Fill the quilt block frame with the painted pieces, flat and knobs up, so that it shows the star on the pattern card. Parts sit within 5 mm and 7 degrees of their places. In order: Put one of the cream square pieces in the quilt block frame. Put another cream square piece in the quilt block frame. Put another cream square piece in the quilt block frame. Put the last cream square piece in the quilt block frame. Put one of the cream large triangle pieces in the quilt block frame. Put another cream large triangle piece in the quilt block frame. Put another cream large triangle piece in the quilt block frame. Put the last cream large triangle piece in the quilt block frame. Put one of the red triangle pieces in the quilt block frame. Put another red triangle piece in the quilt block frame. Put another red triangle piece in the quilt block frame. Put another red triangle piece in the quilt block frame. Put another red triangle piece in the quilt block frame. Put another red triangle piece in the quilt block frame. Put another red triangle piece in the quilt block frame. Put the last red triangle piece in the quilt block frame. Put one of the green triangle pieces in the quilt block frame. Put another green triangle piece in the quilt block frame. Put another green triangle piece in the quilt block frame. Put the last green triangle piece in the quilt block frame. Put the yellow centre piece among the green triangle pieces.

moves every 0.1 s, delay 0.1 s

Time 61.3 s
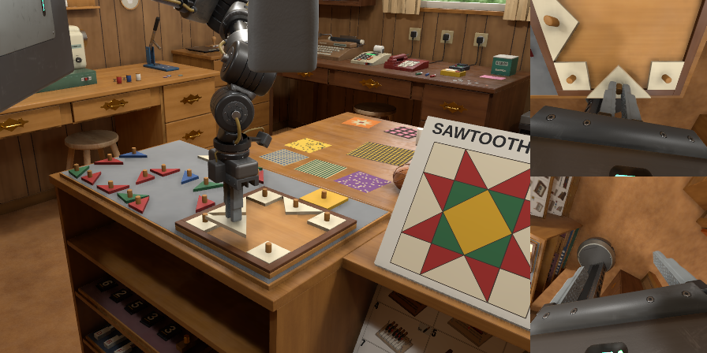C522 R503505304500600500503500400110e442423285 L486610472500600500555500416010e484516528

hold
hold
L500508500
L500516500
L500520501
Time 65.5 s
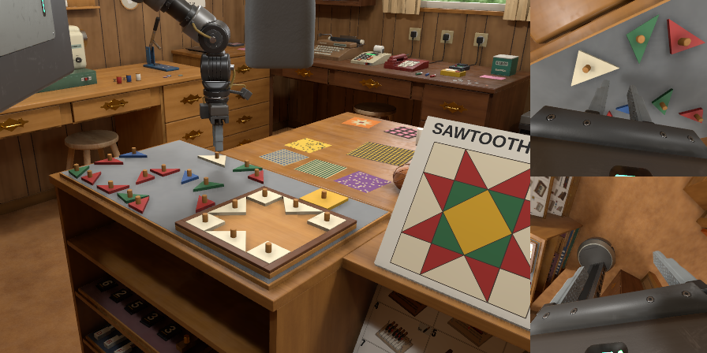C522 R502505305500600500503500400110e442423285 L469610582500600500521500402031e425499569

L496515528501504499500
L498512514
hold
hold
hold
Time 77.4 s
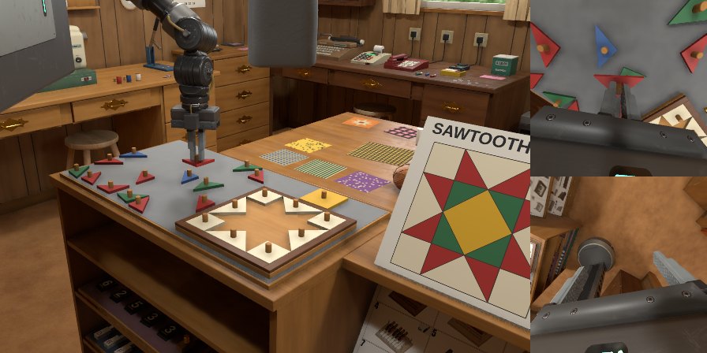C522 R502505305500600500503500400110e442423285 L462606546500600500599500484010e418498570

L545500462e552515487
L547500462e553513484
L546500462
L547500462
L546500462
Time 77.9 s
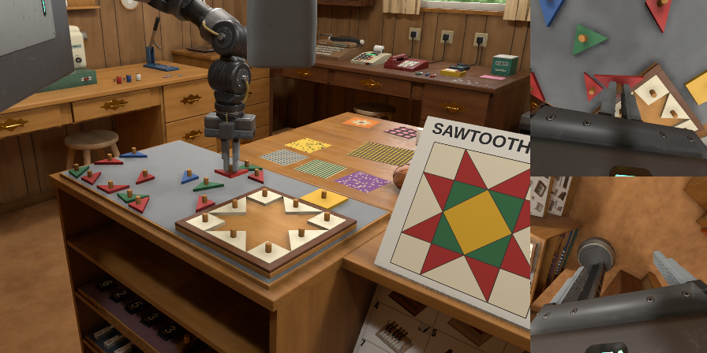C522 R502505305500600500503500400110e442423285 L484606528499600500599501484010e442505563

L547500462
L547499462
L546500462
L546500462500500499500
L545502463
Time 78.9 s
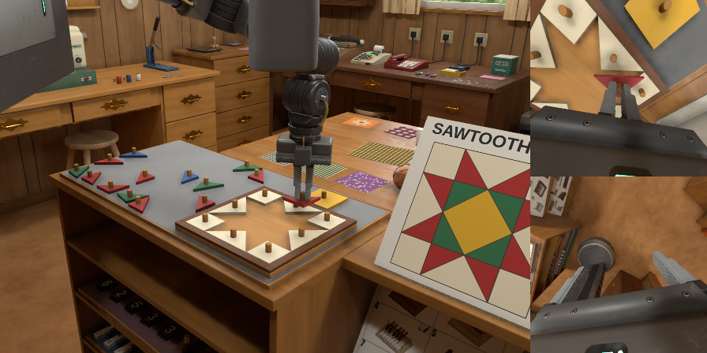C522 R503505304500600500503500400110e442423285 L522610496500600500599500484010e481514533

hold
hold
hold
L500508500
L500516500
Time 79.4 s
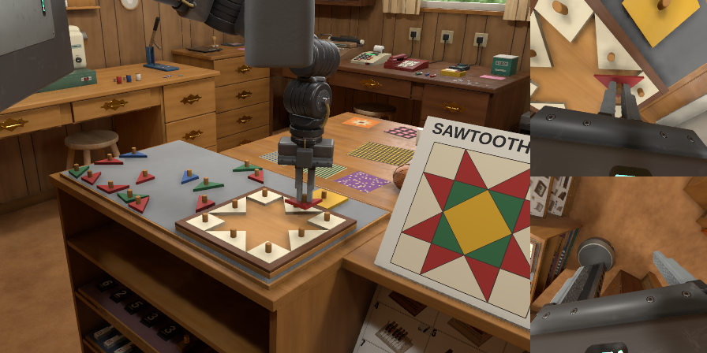C522 R502505305500600500503500400110e442423285 L523611496500600500599500484010e482514532

L499520500
L500516500
L502511501
L503506501
L503503501
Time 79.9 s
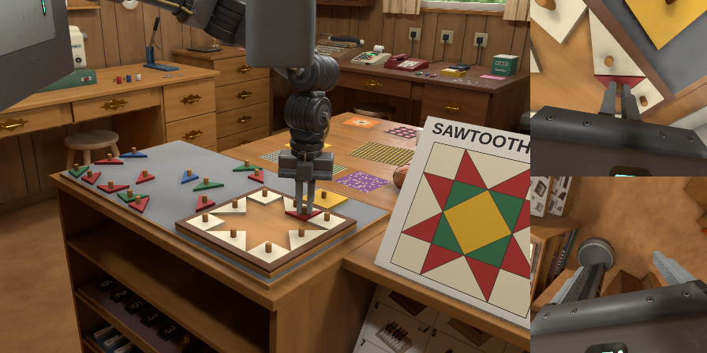C522 R502505305500600500503500400110e442423285 L523618496500600500599500484010e482519529

L501501500500500500514
L500501500500500500513
hold
hold
hold
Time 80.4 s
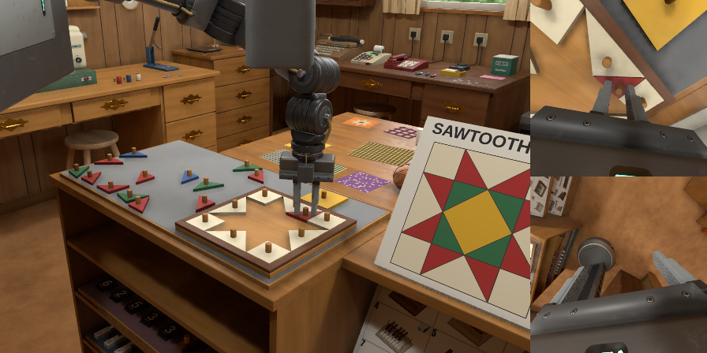C522 R502505305500600500503500400110e442423285 L524619496500600500599500484023e482519529

hold
L500499500
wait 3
L500487500
L499475503
L494473514
L487484529500499500509
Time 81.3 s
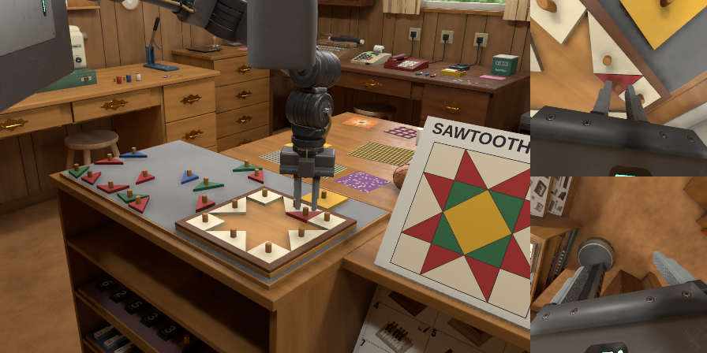C522 R503505305500600500503500400110e442423285 L524614497500600500599500484023e482517530

L481493544
L478497552
L476499556e468489534
L475500557
L476500557
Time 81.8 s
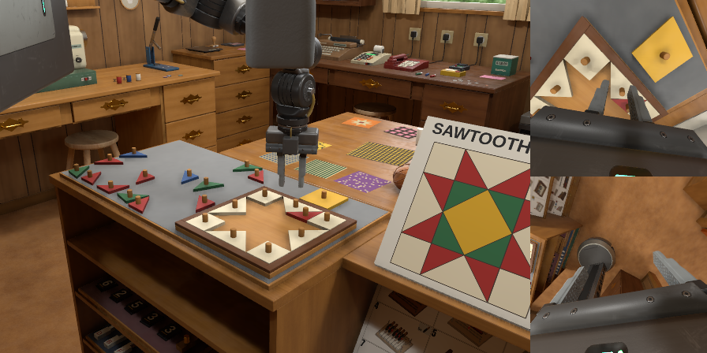C522 R502505305500600500503500400110e442423285 L515610516500600500599500485032e470512545

L476500555500499501500
L476500556
L475500556
L476502556
L477504554
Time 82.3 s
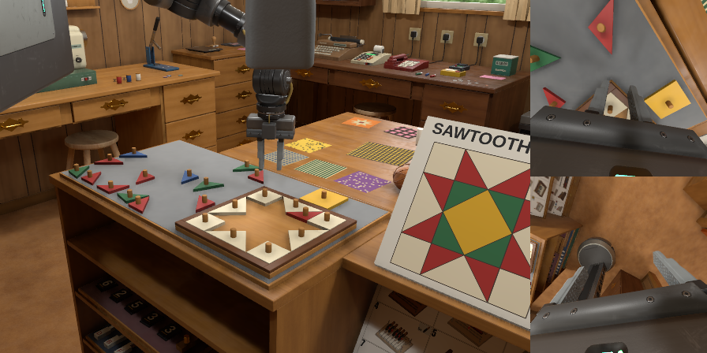C522 R502505304500600500503500400110e442423285 L504610543499600500599501486032e455508557

L482511542
L489515527500499499500
L495512512
hold
L500500500501500500500
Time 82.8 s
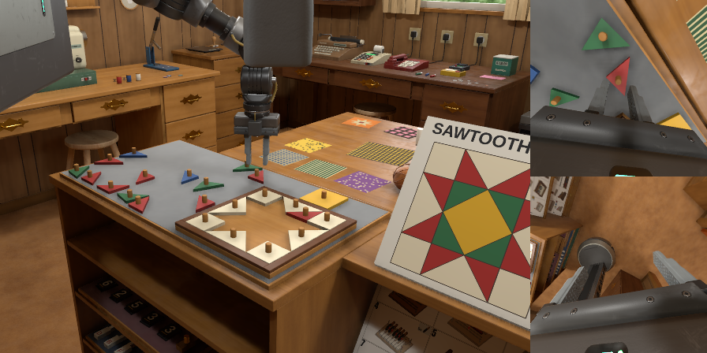C522 R502505305500600500503500400110e442423285 L496615561500600499599500486032e447509561

hold
hold
L500509500
L500518500
L500520500
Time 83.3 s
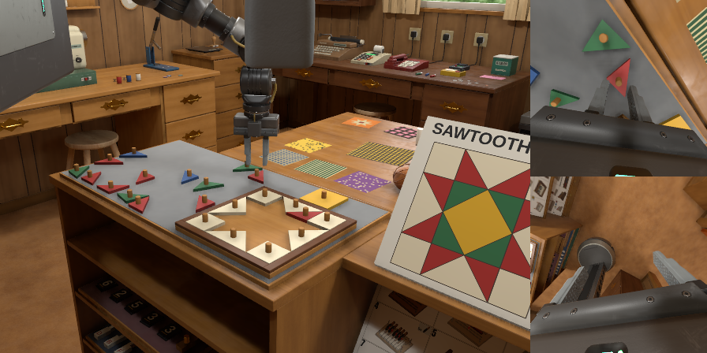C522 R502505305500600500503500400110e442423285 L496615561500600500599500486032e447509561

L501513500500500500468
L500507500
L500503500
hold
hold
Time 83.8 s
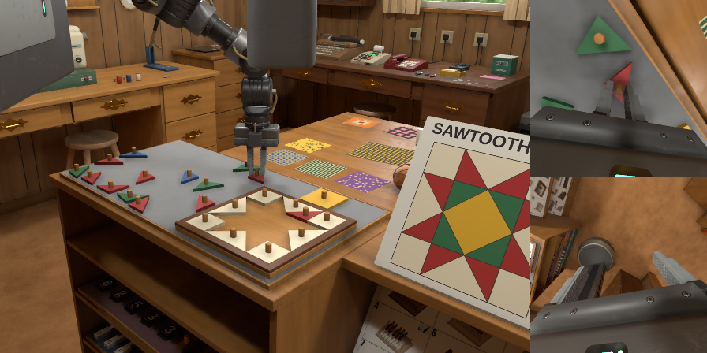C522 R502505305500600500503500400110e442423285 L496622561500600500599500486012e449513559

hold
hold
hold
L500486499
L500472497e493482508
L503463485e493478508
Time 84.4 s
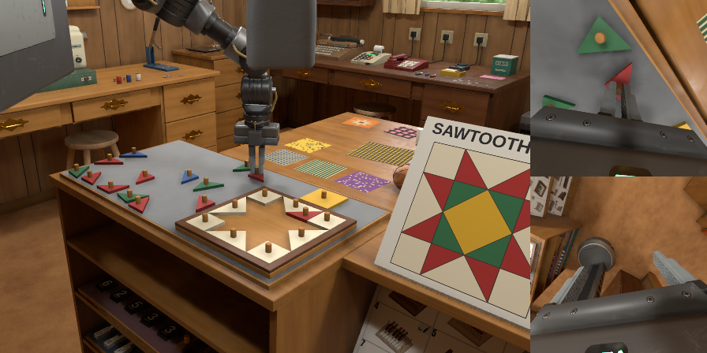C522 R502505305500600500503500400110e442423285 L497619561500600500599500486010e449512559

L506466471e501484503
L510476458e507490498
L511487452
L512496448
L512499447499499500500
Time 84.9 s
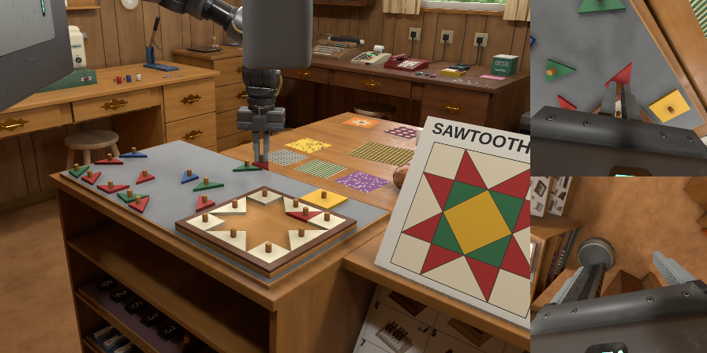C522 R502505304500600500503500400110e442423285 L500607545500600501599500486010e450505560

L512500447
L511500448
L512502448
L511505449500500501500
L509509459
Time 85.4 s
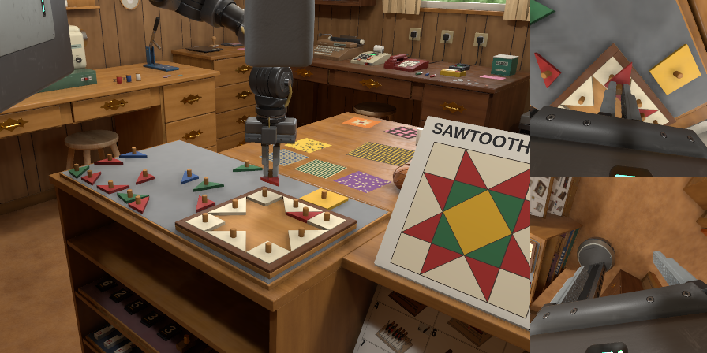C522 R502505305500600500503500400110e442423286 L506607520500600500599500487010e461509553

L506511472e519507483
L503509487
L501504495
hold
hold
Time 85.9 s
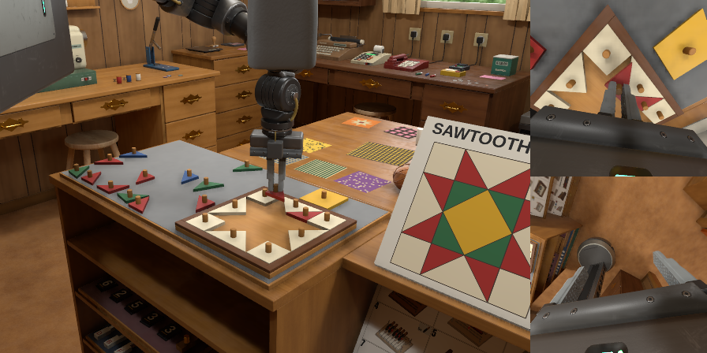C522 R502505305500600500503500400110e442423285 L508611510499600500599501487010e469512546

hold
L500508500
L500516501
L499520501
L500516501
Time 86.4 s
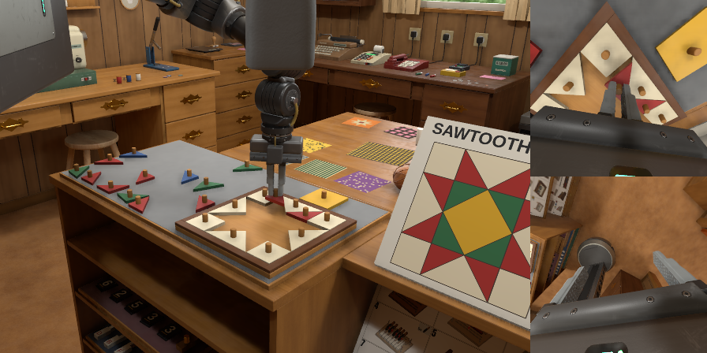C522 R502505304500600500503500400110e442423285 L508615510499600500599501487010e469514545

L501510502
L502506504
L501503504
L501502502500499500514
L500501501500499500513
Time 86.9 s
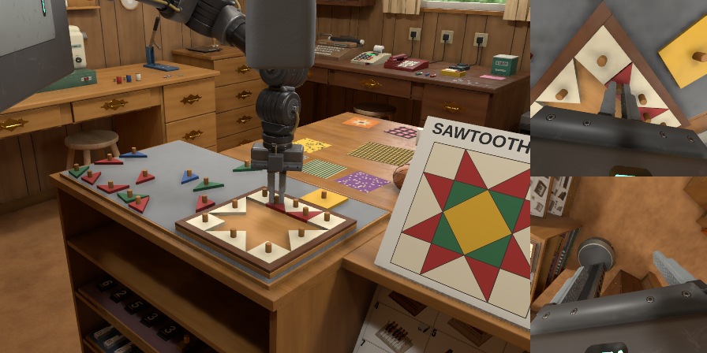C522 R502505304500600500503500400110e442423285 L508619511500600500599500488013e469517544

hold
hold
hold
hold
L500486500
L498474501
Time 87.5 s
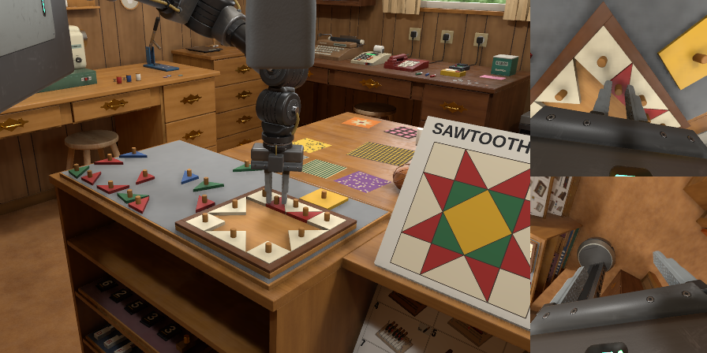C522 R502505305500600500503500400110e442423285 L508619511499600500599501488023e469517544

L487473507
L472483515500500500509
L459492523
L453497526500500500500
L450500528
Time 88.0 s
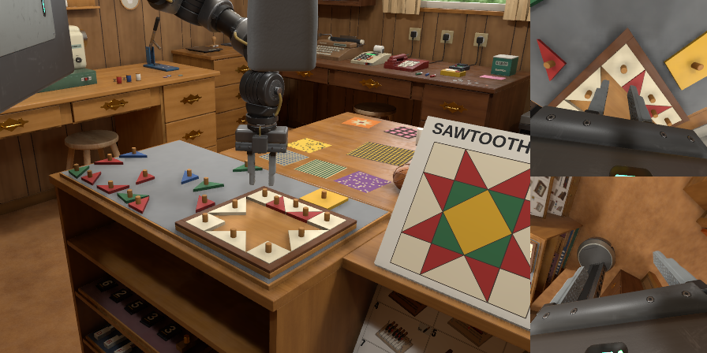C522 R502505304500600500503500400110e442423285 L497610517500600500599500488032e461511552

L451500528
L451500528
L451500527
L450500527
L451500527
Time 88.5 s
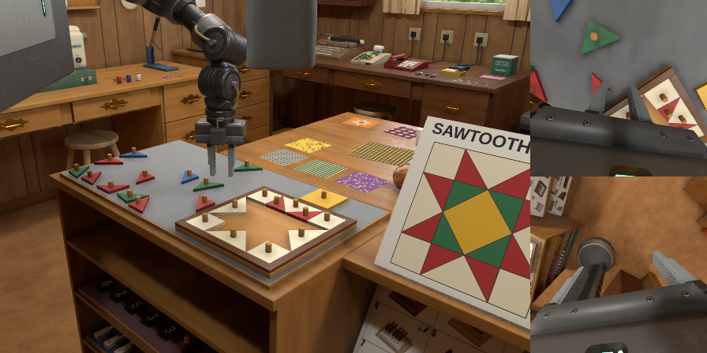C522 R502505304500600500503500400110e442423285 L474610530500600500599500488032e439507564

L451500528
L451500528500499500500
L451499527
L451499527
L451500528
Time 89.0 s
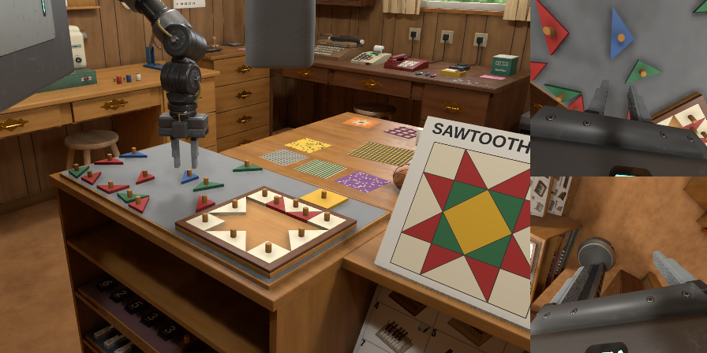C522 R502505305500600500503500400110e442423285 L451610544500600500599500489032e417499570

L451500528
L451502527e464479499
L453505526e469484498
L464511520
L475514514
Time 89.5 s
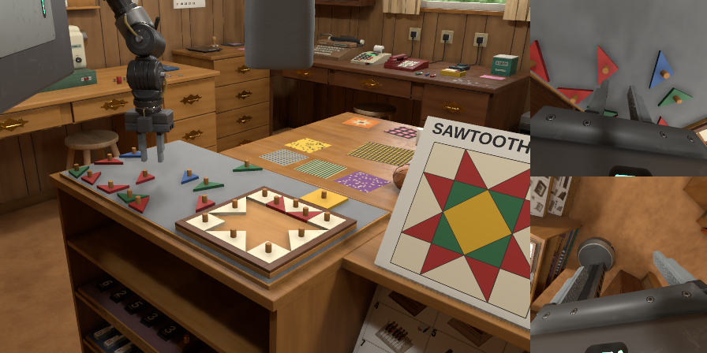C522 R502505305500600500503500400110e442424286 L428611557500600500599500489032e399489570

L488512507
hold
hold
hold
hold
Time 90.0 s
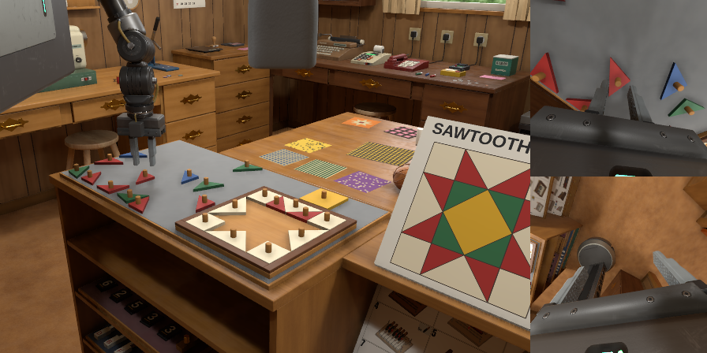C522 R503505305500600500503500400110e442423285 L423615559500600500599500489032e398488570

hold
L500509500
L500518499
L500519499
L500514500500500500468
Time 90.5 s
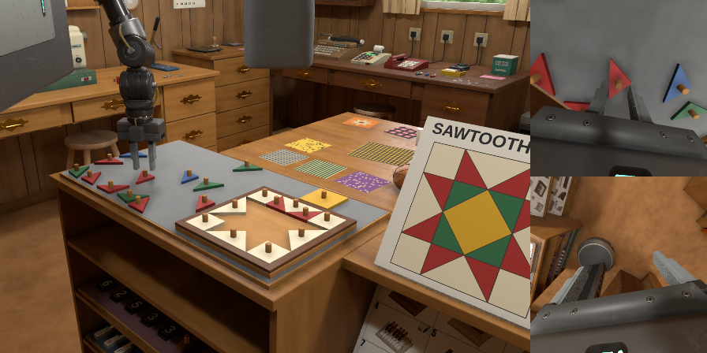C522 R502505304500600500503500400110e442423285 L423619559500600500599500489032e400490570

L500507500
L500504500
hold
hold
hold
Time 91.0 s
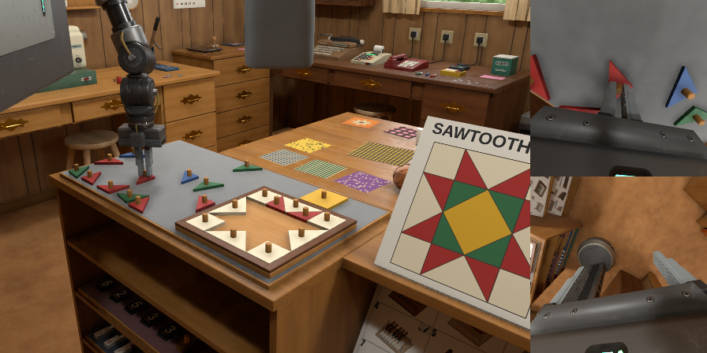C522 R502505304500600500503500400110e442423285 L423621559500600500599500489010e404493571

hold
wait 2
L500486500
L502472498
L513462491
L525465482
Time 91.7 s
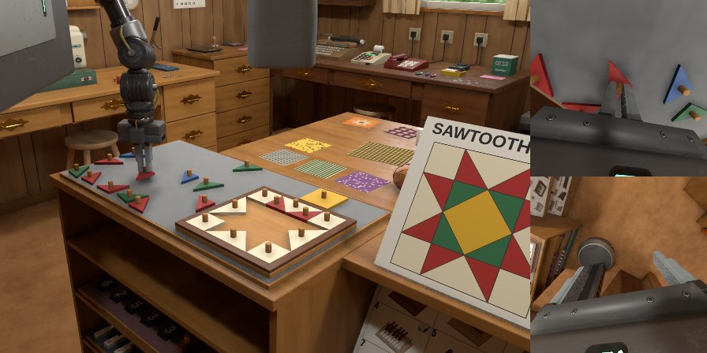C522 R503505305500600500503500400110e442423285 L424617559500600500599500489010e400490570

L538475475
L545487470
L549496468
L548500468
L548500468
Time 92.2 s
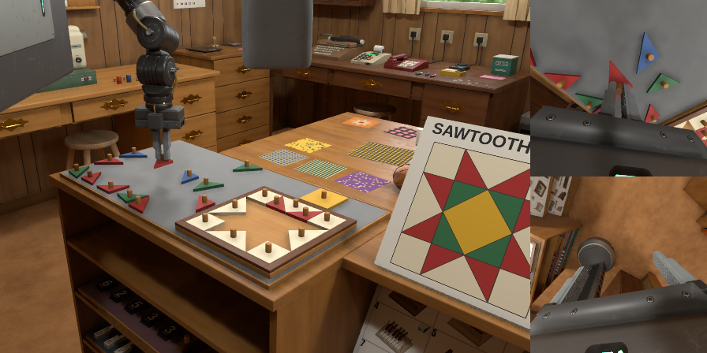C522 R502505304500600500503500400110e442423285 L440606547500600500599500489010e405491571

L547500468
L548499468
L547500468e552519490
L548500468
L548500469
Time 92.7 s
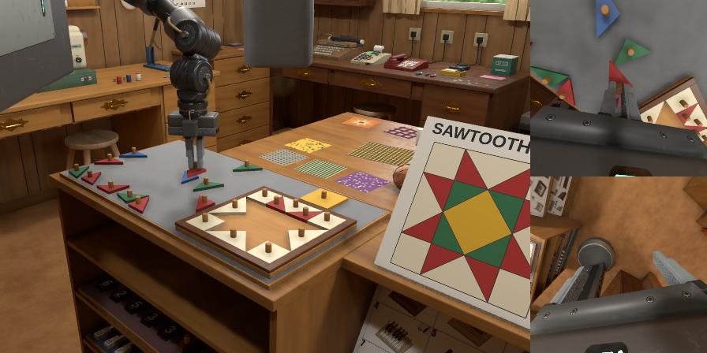C522 R502505305500600500503500400110e442423285 L463606532500600500599500489010e427503568

L547500468
L547500468
L546502468
L544504470
L535509476
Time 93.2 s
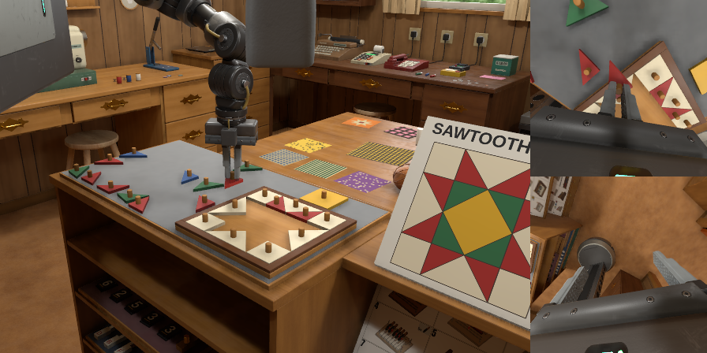C522 R502505305500600500503500400110e442423285 L485607517500600500599500489010e451510558

L524512484
L511510492
hold
hold
hold
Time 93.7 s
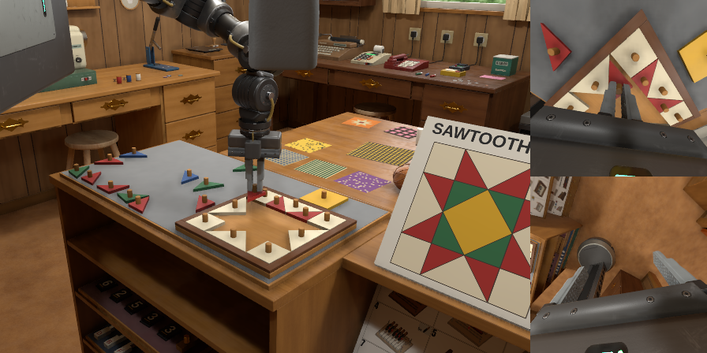C522 R502505305500600500503500400110e442423285 L496611510500600500599500489010e462514551

hold
L500508500500501500500e502501498
L500516500
L500519500
L500516501
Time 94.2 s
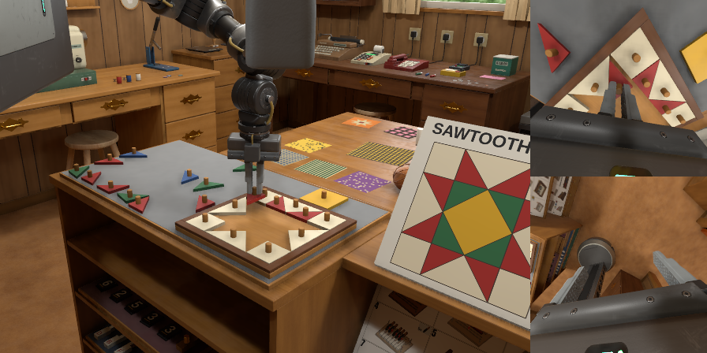C522 R502505304500600500503500400110e442423285 L496613510500600500599500488010e462514550

L499510502
L498506503
L498503503
L499502502500500500514
L500501500500500500513
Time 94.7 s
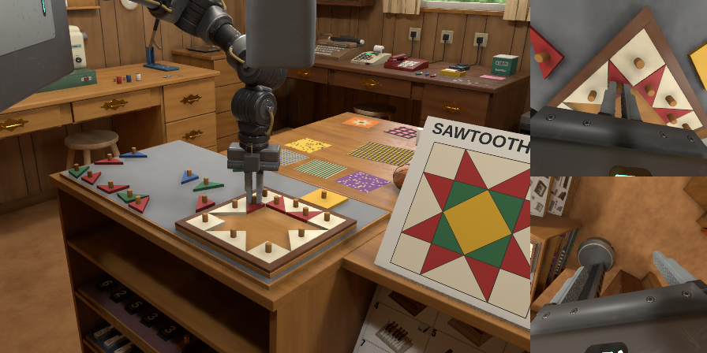C522 R502505305500600500503500400110e442423285 L496618511500600500599500488010e462517550

hold
L500500500
hold
hold
hold
L500486500
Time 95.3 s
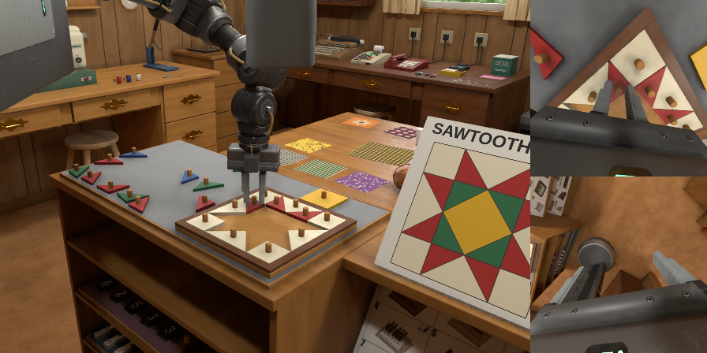C522 R502505305500600500503500400110e442423285 L495619511500600500599500488023e462517550

L497474501
L486473505
L470484509500499500509
L455493514
L446498518
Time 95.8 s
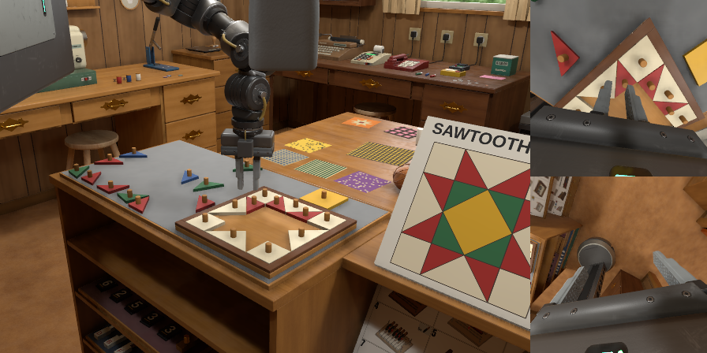C522 R503505304500600500503500400110e442423285 L490610512500600500599500488023e457513554

L441500520500499500500
L440500519
L441499518
L441500518500499501500
L441500519
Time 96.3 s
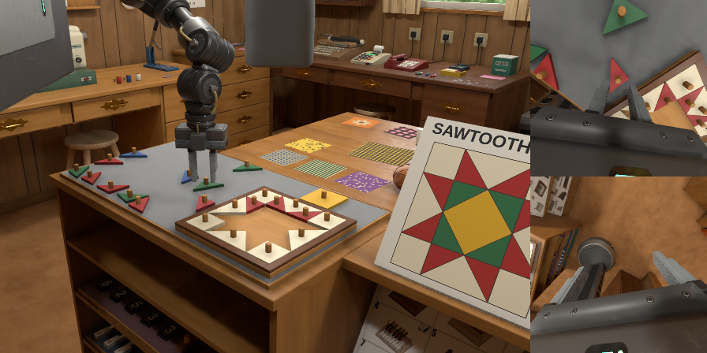C522 R502505305500600500503500400110e442423285 L464610521500600500599500490032e435508565

L442500519
L442500519499499500500
L442500519
L441499519500499500500
Re499500500 L442499519500499500500e459471500
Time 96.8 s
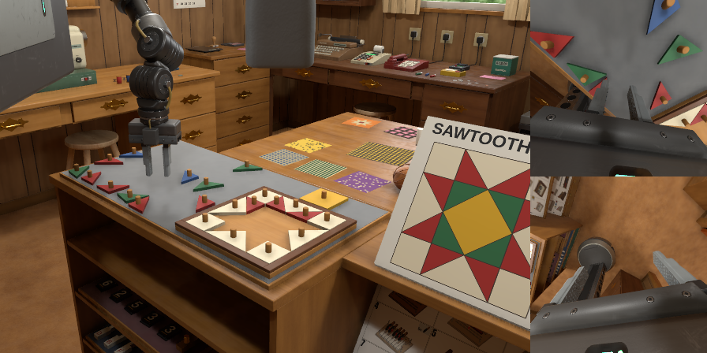C522 R502505305500600500503500400110e442423285 L436610530500600500600500491032e412497570

L442501519
L445505518
L456511515500499500500
L472515510
L487512504
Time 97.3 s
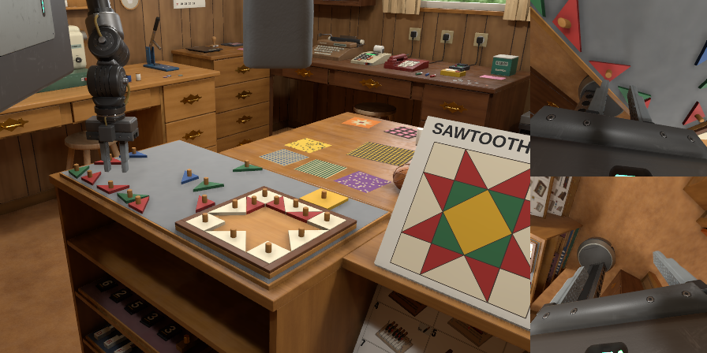C522 R502505304500600500503500400110e442423285 L409611539499600500600501493032e398487570

hold
hold
hold
L500500500
L500505500
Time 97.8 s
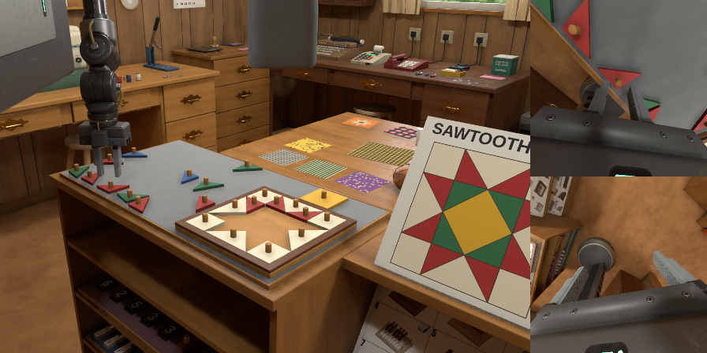C522 R502505305500600500503500400110e442423286 L406614540499600500600501493032e399488570

L501514500
L501519499
L501516500
L500510500500500499468
L499505500
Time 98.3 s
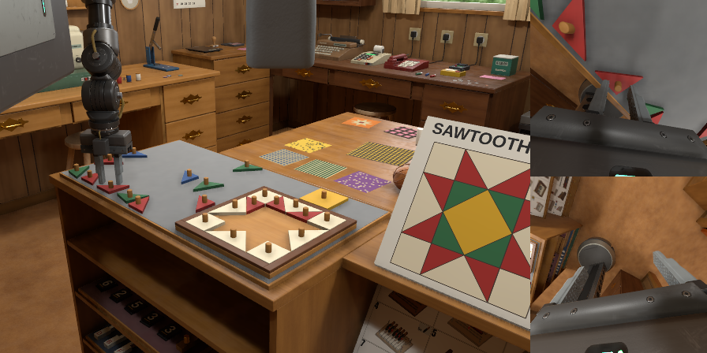C522 R502505305500600500503500400110e442423285 L406620540499600500600501493032e403494570

hold
L500501500
hold
hold
hold
L500500500500500500500
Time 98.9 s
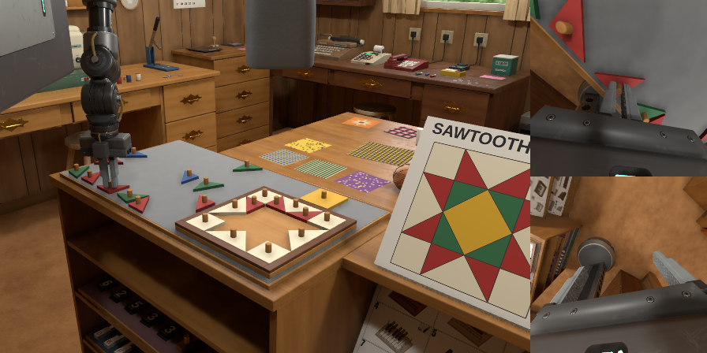C522 R502505304500600500503500400110e442423285 L406622540500600500600500493010e404495570

hold
hold
L501486500
L503472498
L513463492e482469498
L526466483
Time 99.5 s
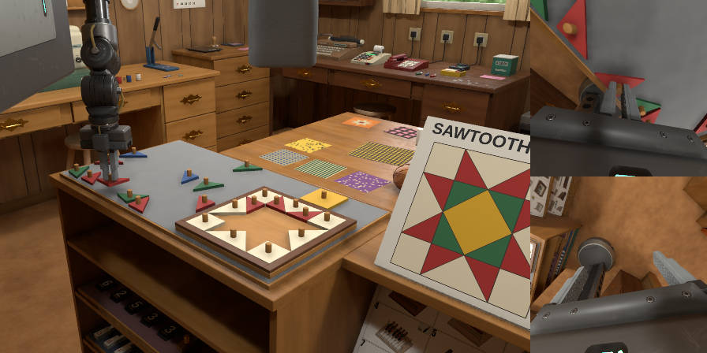C522 R503505305500600500503500400110e442423286 L407615540500600500600500493010e401490570

L538476477
L546487473
L550496472
L550500472
L550501471
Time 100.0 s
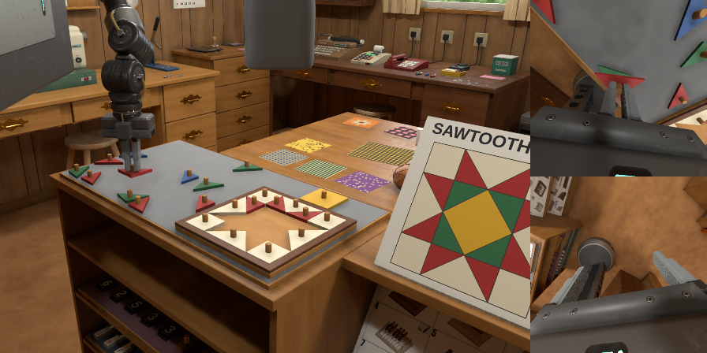C522 R502505305500600500503500400110e442423285 L426606528500600500600500493010e404491571

L549500470
L549499470
L549500471
L550500471
L549501472
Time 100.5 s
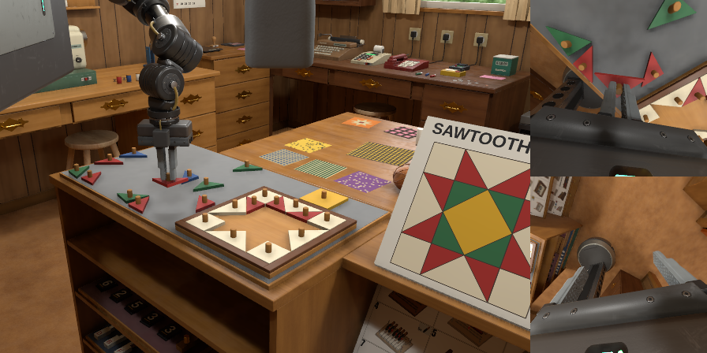C522 R502505304500600500503500400110e442423285 L450606514500600500600500493010e428508567

L548500471e556517476
L548501471e555512473
L548502470e555504471
L547504472e549502470
L538508478
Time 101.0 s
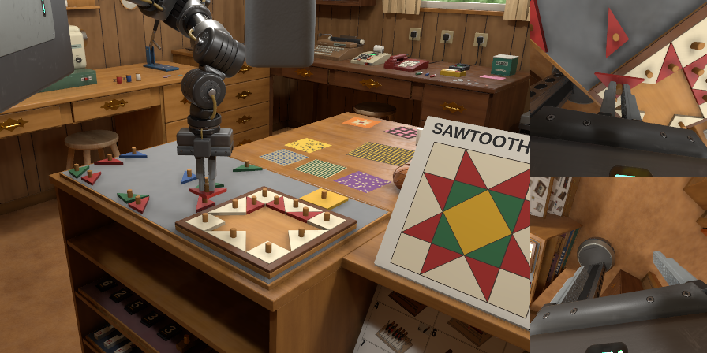C522 R502505305500600500503500400110e442423286 L473607500500600500600500493010e454516555

L525511485
L511509493
hold
L500501500
hold
